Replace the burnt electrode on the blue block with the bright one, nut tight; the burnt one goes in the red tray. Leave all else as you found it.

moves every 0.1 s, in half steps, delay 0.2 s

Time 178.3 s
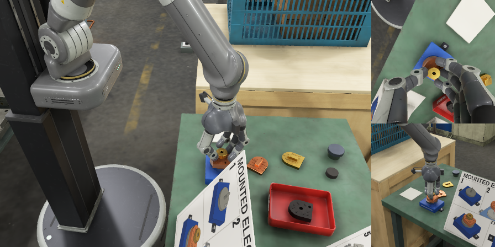C541 R526670414503600502596497528025t500476676i530515676m500525678r470515676e464531446

R506500498498610499500
R503500497499610498500
R503500497500612500500
R503500495498612501500
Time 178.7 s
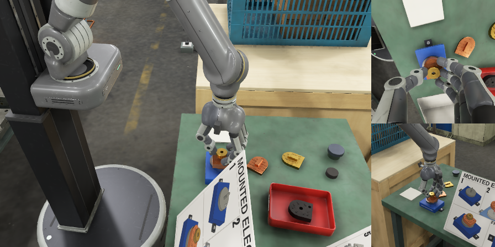C541 R526670414502600499585497447026t500476676i530517677m500525678r470517676e467531454

R501500496498610501500t500509497i500501500m500490497r500501500
R501500496500610500500
R499500496500612500500
R499500496498612501500
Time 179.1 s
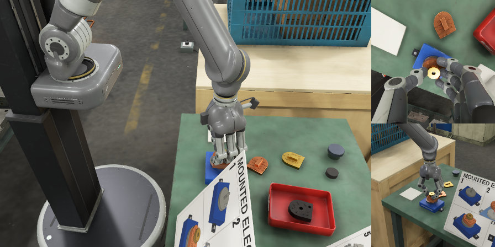C541 R526670414500600498516498401026t500476676i530517677m500525678r470518677e472533462

R497502497498610501500t500511496i500499500m500489497r500499500
R495502497498610501500
R495500497501612502500t500512496
R495500497501612502500
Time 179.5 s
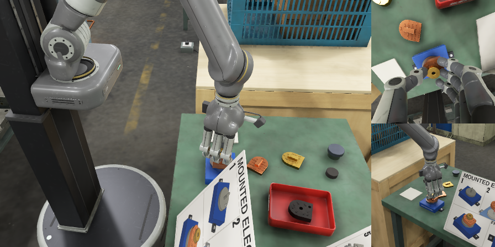C541 R526670414499600498436498423026t500476676i530518677m500525678r470518677e478537471

R496502499498610501500t500511496
R494502500498612501500m500490497
R494500500500612500500
R494500502501610502500i500501500m500491497
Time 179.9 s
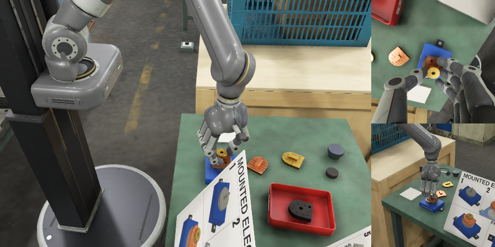C541 R526670414498600500400498498026t500475676i530517677m500524678r470517676e484543480

R495502504501610502500
R497502503500610500500t500512496
R497500503500594500500t500513496i500499500m500490497
R497500503501570502500t500513495i500499499
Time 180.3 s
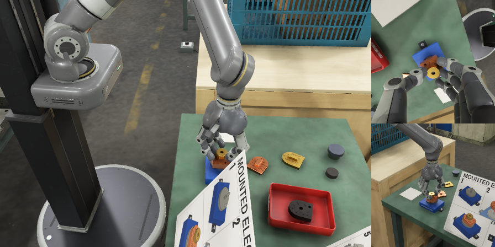C541 R526670414498600502433497574026t500475676i530518677m500524678r470517676e490551489

R497502503501540502500
R497500505500514500500
R497500505t500514495r500499499
Rt500515495i500499500m500489496r500498499
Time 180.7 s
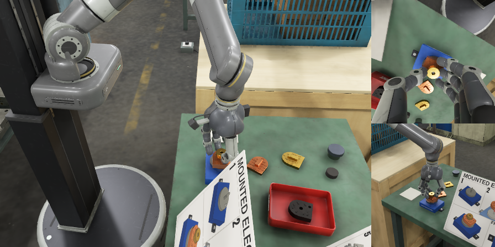C541 R526670413499600502471498596026t500475676i530516676m500524678r470517676e492556493

Rt500513496m500491497
Rt500505498m500496499r500500501
Rt500499500i500501500m500501500r500502501
R497500505502498499500t500498500i500503500m500502500r500504501
R499500502t500497500i500505500m500504500r500505500
R498500501500498500500t500497500i500505500m500505500r500505500
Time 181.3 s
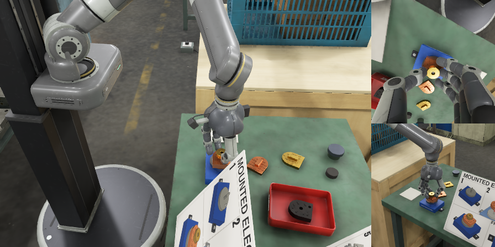C541 R526670414499600502471498596028t500473676i530516676m500525678r470517677e492556493

R501502502500492500500t500495500i500509502m500505500r500509501
R501500502500472500500t500495500i500509502m500503500r500509501
R499500498500448500500r500507501
R499500498500422500500t500499500i500504501
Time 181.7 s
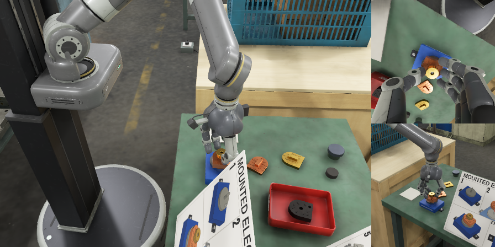C541 R526671414499600503465497594038t500469676i530524677m500530678r470524677e491554492

R498500499500402500500t500501500
R500498500500394500500e472456458
R500498500500392500500i500501500r500501500
R499500498500392500500i500501500
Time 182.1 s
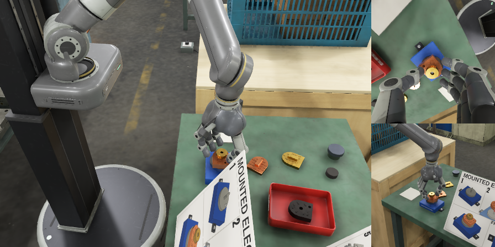C541 R526671414498600502416497554040t500467676i530529678m500530678r470529678e487546484

R498500499500394500500
R500500500500394500500
R500498500500392500500
R500498500500392500500
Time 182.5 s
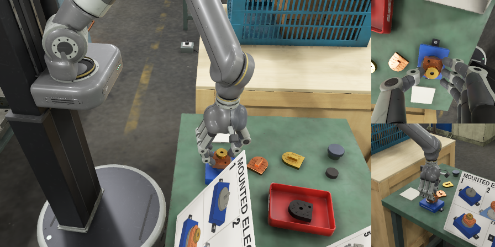C541 R526671414497600499404497473039t500468676i530530678m500530678r470530678e481539475

R499500498500392500500
R499500498500394500500
R502500499502394499500
R501500502502392499500
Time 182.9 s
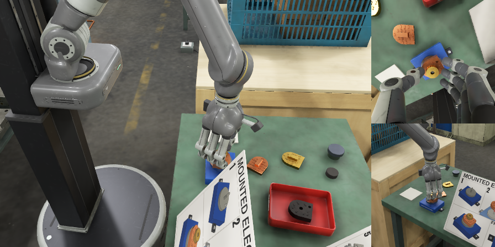C541 R526671413498600497457497410039t500468676i530530678m500530678r470530678e475535467

R500500500500392500500
R500498500500394500500
R500498500502394499500
R502500499502392499500
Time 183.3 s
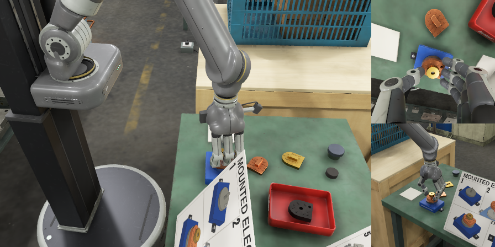C541 R526670413501600497538497408039t500468676i530530678m500530678r470530678e470532458

R500500500500392500500
R501500502500394500500
R501500502502396499500
R500500500502410499500
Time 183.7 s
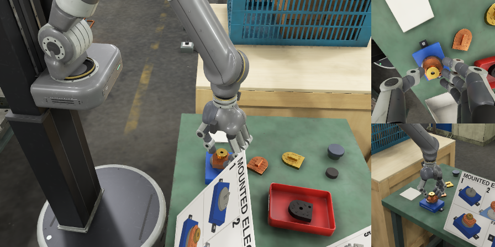C541 R526670414503600499594497467039t500468676i530530678m500530678r470530678e466530450

R500500500500430500500
R500500500500462500500
R500500500500488500500
hold
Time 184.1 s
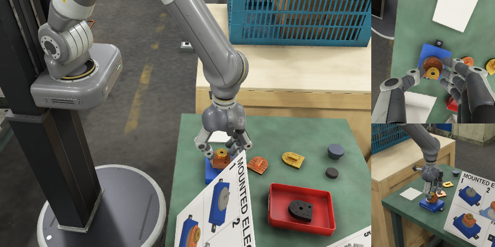C541 R526670414503600501596497528039t500468676i530530678m500530678r470530678e463531445

hold
R500498500500502500500t500506500i500495500m500494500r500493500
R499498498r500491500
R499498498500502500500i500495500m500494500r500496500
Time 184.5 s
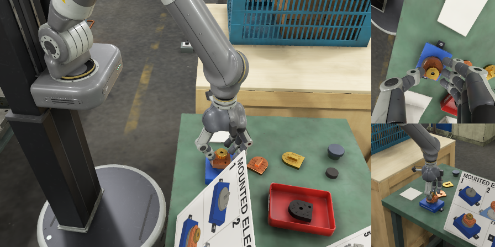C541 R526670414503600501595497530039t500468676i530530678m500530678r470530678e463531445

Rt500506500i500495500m500494500r500496500
R500500500500502500500t500501500i500495500r500497500
R500500500500508500500t500512496i500495499m500493498r500494499
R500500500500530500500t500523490i500491496m500488495r500489496
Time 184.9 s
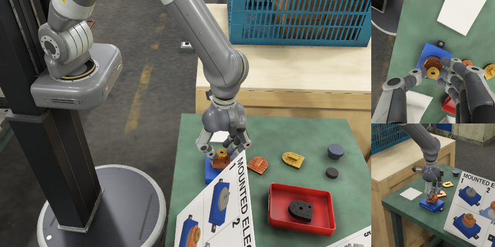C541 R526670414503600501596497529028t500473676i530523678m500524679r470523678e463530445

R500500500500556500500t500527488i500490496m500485494r500489496
R502498499500582500500t500522491i500494497m500486495r500493497
R506498500500600500500t500519493i500497500m500483495
R506498498498608501500t500517494m500483495r500500501
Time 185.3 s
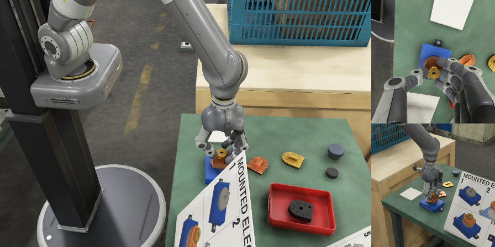C541 R525671414503600500600497498025t500478675i530514675m500526678r470512674e465530448

R505498496498608501500t500515494i500501501m500484495r500501501
R505498496498608501500t500514495i500502501m500485496r500502502
R503498495500610500500t500512496i500503501m500488497r500503501
R502498493500610500500t500510496i500503501r500503501
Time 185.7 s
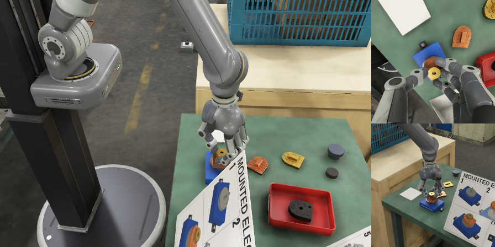C541 R526670414502600498567498425025t500477675i530513675m500526678r470512675e469531457

R500498494498608501500t500509497i500503501m500490498r500503501
R500500494498610501500t500509497i500503501m500489497
R498500494498610501500m500490497
R497500495500608500500r500501500
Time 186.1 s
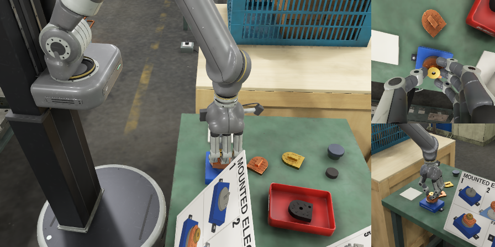C541 R526670414500600497489497401026t500476676i530516676m500525679r470515676e474534465

R497500497500610500500m500491497
R495500497498610501500
R495500497499610502500
R495500497501610502500t500511496
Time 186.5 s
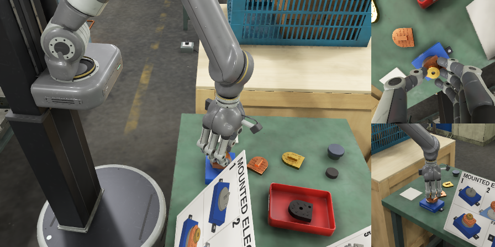C541 R526670414498600499418498443026t500475676i530518677m500524679r470516676e479538473

R495500497500608500500t500512496i500499500m500490497
R494500500500608500500
R494500502501610502500r500499500
R496500501501610502500
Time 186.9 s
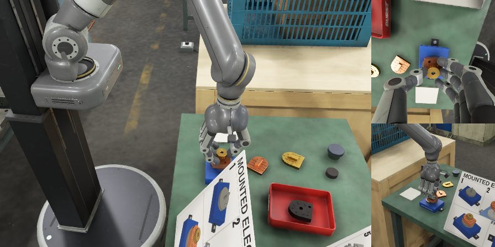C541 R526670414498600501403498522026t500475676i530517677m500524679r470516676e485544482

R496500501500606500500
R496500501500590500500
R497500503501568502500t500511496i500501500m500491497r500501500
R499500502501538502500
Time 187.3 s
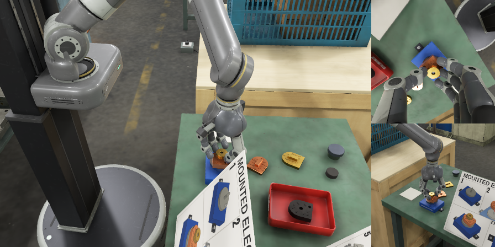C541 R526670413499600502449497586026t500475676i530517677m500524679r470515676e491553490

Rt500510497
R497500503500502500500
Rt500511497m500490497
Rt500509497m500492498
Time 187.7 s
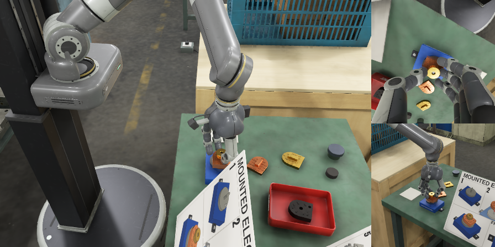C541 R526671413499600503471497596026t500475676i530518677m500525679r470516676e492555492

Rt500503499m500497499
Rt500499500i500501500m500501500r500501500
R499500502500498500500t500498500i500502500m500502500r500502500
R499500502t500497500i500504500m500504500r500504500
R499500502500496500500t500496500i500505500m500505500r500505500
R498500501500492500500t500494500i500509501r500510501
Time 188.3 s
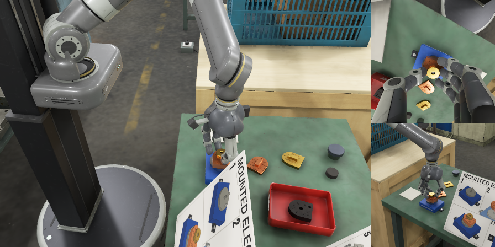C541 R526670414499600502471498596030t500473676i530519677m500526679r470517676e492555492

R498500501500470500500t500494499i500508501r500510501
R500500500500444500500t500498499i500506501m500501499r500508501
R499498498500420500500m500500499
R499500498501400502500t500501500i500502501r500502501
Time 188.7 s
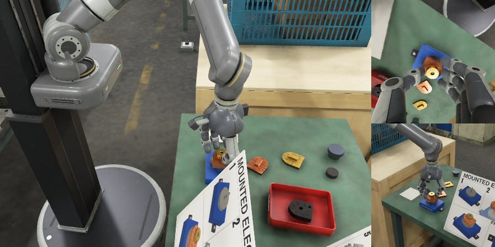C541 R526671414499600502454498589040t500467676i530527677m500530679r470527677e490552490

R499500498501394502500
R500500500500392500500i500501500
R498498501502392499500
R498498501500392500500
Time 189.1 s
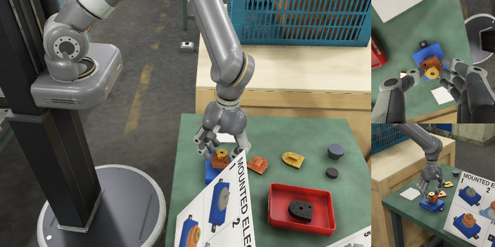C541 R526671414497600501405497532039t500468676i530530678m500530678r470530678e485544481

R499500498500392500500
R500500500500392500500
R502498499500392500500
R502498499502392499500
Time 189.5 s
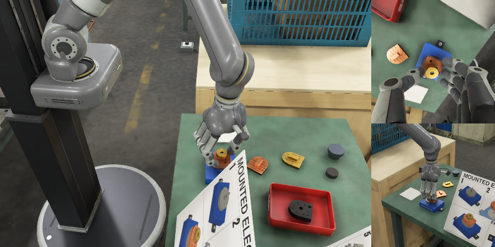C541 R526671413497600498413497450039t500468676i530530678m500530678r470530678e479538473

R500500500502392499500
R499500498500396500500
R500500500500414500500
R500500500500434500500
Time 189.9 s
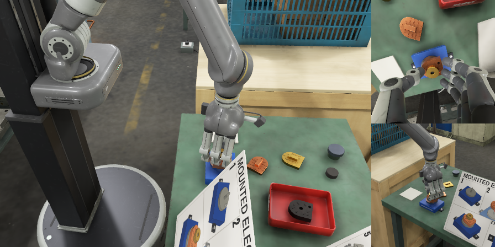C541 R526670413499600497480497402039t500468676i530530678m500530678r470530678e474534464

R500500500502464499500
R500500500502490499500
hold
hold
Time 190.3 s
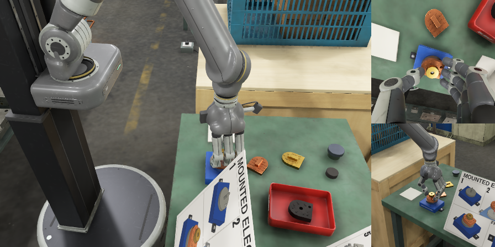C541 R526671413501600497521497402039t500468676i530530678m500530678r470530678e472532461

Rt500504500i500496500m500496500r500496500
Rt500512500i500488500m500488500r500488500
R501500502500502500500
R498498501t500502499i500500499m500500499r500499499
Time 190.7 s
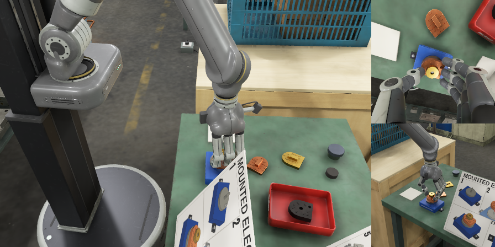C541 R526671413501600497520497402032t500471676i530526678m500526678r470526678e472532461

Rt500511495i500499498m500497497r500498498
R498500499500502500500t500523489i500494496m500489495r500493496
R498500499500504500500t500530485i500487495m500484494r500487495
R499498496498508501500t500527487
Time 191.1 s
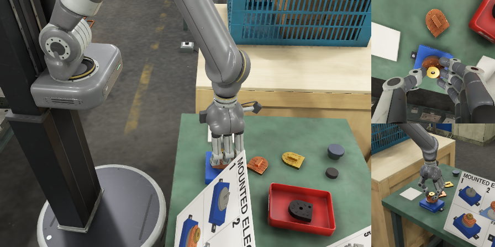C541 R526671414500600498519498402026t500475675i530520676m500525677r470519676e472532461

R498498494498530501500t500528488i500491498m500479494r500491498
R498498492500556500500m500477493r500495499
R498498492500576500500
R498498492500588500500i500498500m500475493r500498500
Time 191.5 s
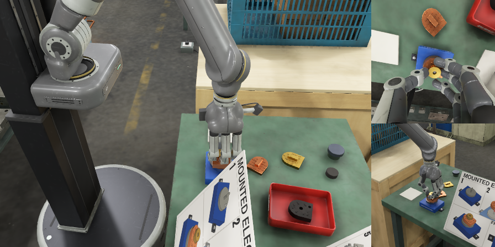C541 R526671415500600497496497400025t500479674i530508672m500527678r470507673e473533464

R497498495500592500500
R495498495500594500500m500475492r500499500
R495498495500594500500
R496498493500594500500
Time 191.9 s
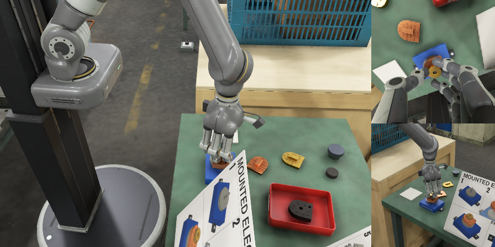C541 R526671415498600498434497425024t500479674i530506672m500527678r470505673e477536471

R496498493500596500500t500524489r500501500
R494498493498594501500
R494498493498582501500t500523490i500502501
R492498492500572500500t500522490i500505502r500501501
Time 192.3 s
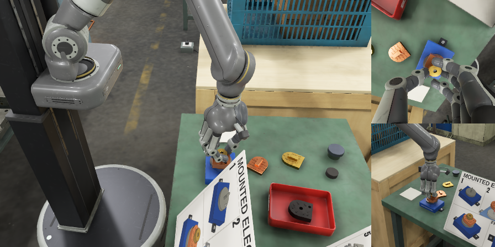C541 R527671416497600500401497486023t500480674i530504671m500526678r470506672e482541479

R490498494500564500500i500507503r500501501
R489500497501560502500t500520491i500509504r500502501
R489500497501558502500
R489500499500558500500t500519492i500510505m500477492
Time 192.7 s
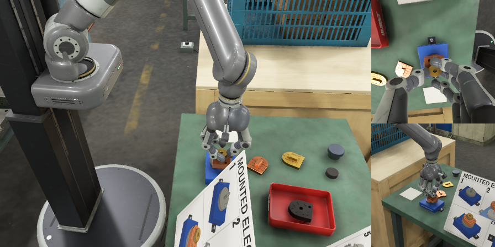C541 R528671415498600501406497533023t500480674i530501670m500526678r470507673e486545483

R489500499500558500500
R488500501501558502500i500511505
R490502503501558502500
R490502503500554500500t500519492i500506502m500479492r500501500
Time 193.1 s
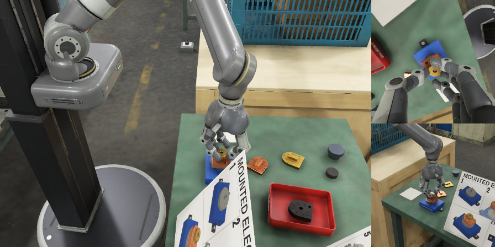C541 R528670414498600502427497569023t500479675i530505672m500526678r470508674e489550487

R488502501500534500500i500500499m500481493
R488502503501514502500
hold
Rt500521491m500479493r500499500
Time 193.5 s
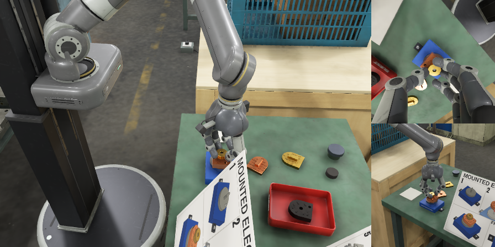C541 R528670414499600502446498584023t500479675i530507673m500525678r470509674e491553490

Rt500516494m500484495
Rt500506498i500501500m500494499r500499500
Rt500499500m500501500r500501500
Rt500498500i500503500m500502500r500503500
Rt500498500i500505501m500504500r500505501
Rt500499499i500505501m500505500r500506500
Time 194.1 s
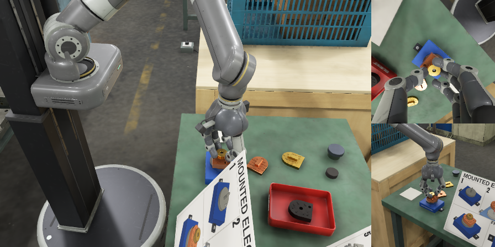C541 R528670414499600502446498584027t500475676i530506672m500526679r470509674e491553490

Rt500491500i500518504m500510500r500518503
Rt500489499i500520504m500506499r500518503
Rt500489500i500518504m500503500r500516503
Rt500496500i500510502r500509502
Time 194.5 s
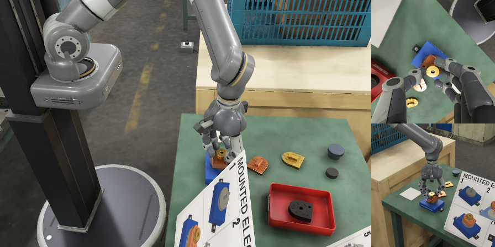C541 R527671414498600502447497585040t500469676i530518675m500533679r470520675e491553490

Rt500500501i500505501m500499500
Ri500503501
Rt500502500
Rr500501500
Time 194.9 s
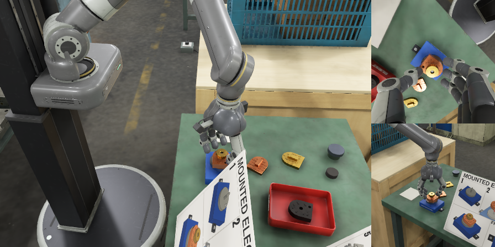C541 R527671415498600502447497585046t500464676i530533678m500534678r470532678e491553490

hold
R500496500t500496500i500504500m500504500r500505500
R500484500t500493500i500507500m500507500r500508500
R500468500i500507500
R498454501498492494500r500504500
R494444502493482489500e450446507
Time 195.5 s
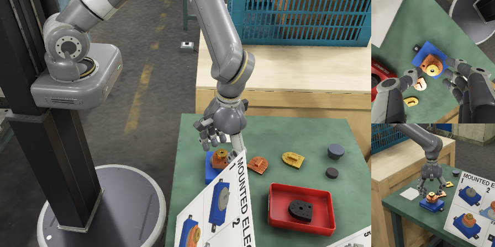C541 R527667414498600502447497585056t500459676i530539678m500539678r470539678e489551491

R475438507488470485500
R456438512485462481500
R446448517485462481500
R444456515484466486500
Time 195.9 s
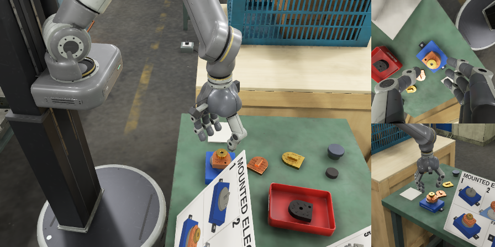C541 R522654416511599495431511571059t500458676i530540678m500540678r470540678e472535493

R450464514484470488500
R460474513487476491500e401454487
R465480509488482493500e422470494
R476488504491488496500
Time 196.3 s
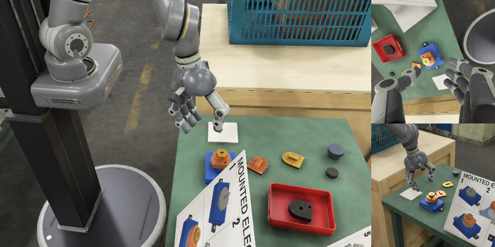C541 R511645419524596488418526551059t500458676i530540678m500540678r470540678e447521492

hold
R500500500
hold
hold
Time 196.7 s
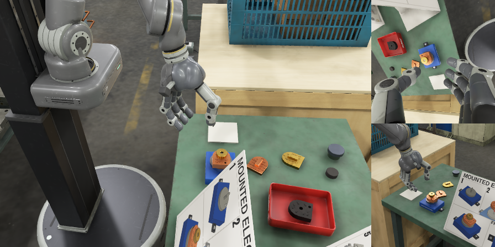C541 R508644419526595485416530545059t500458676i530540678m500540678r470540678e441519492

hold
hold
hold
hold
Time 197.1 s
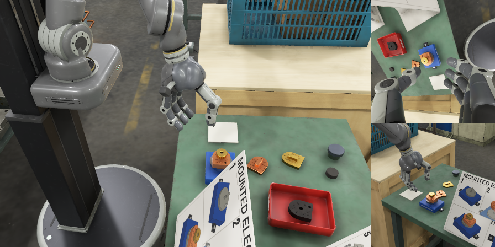C541 R508644419526595485416530546059t500458676i530540678m500540678r470540678e441519492

hold
hold
hold
hold
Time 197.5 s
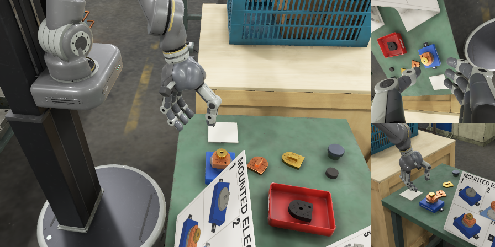C541 R508644419526595485416530546059t500458676i530540678m500540678r470540678e441519492

hold
hold
hold
hold
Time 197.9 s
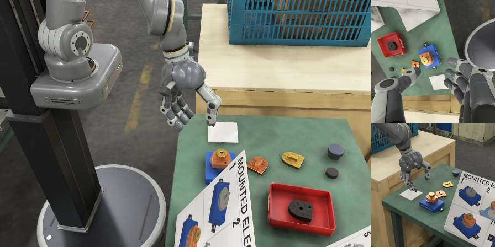C541 R508644419526595485416530546059t500458676i530540678m500540678r470540678e441519492

done
